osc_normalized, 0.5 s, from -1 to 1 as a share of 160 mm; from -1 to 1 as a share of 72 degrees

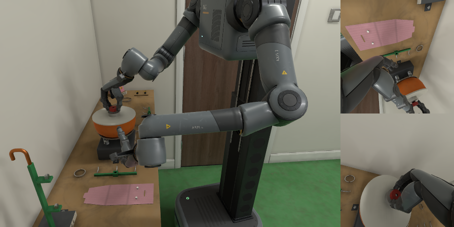R 529 0 209, 0 1 -100, 80 -60 0, 26, tips 17 24 123, 25 67 125, 6 66 125, -14 43 56. L 511 188 151, 31 -95 10, 2 11 99, 96, tips 17 13 122, 29 -106 123, 6 -107 124, -18 -107 121. Base. Camera 505 837 579, -22 -87 -44, -97 25 0

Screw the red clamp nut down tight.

[0.001, -0.001, -0.004, -0.003, -0.001, 0.415, 0.23, -0.005, -0.079, 0.007, 0.001, 0.065, 0.007, 0.000, 0.072, 0.004, 0.000, -0.007, 0.008, 0.000, 0.000, 0.000, 0.000, 0.000, 0.000, -1.00, 0.000, 0.000, 0.000, 0.000, 0.000, 0.000, 0.000, 0.000, 0.000, 0.000, 0.000, 0.000, 0.000, 0.000, 0.000]
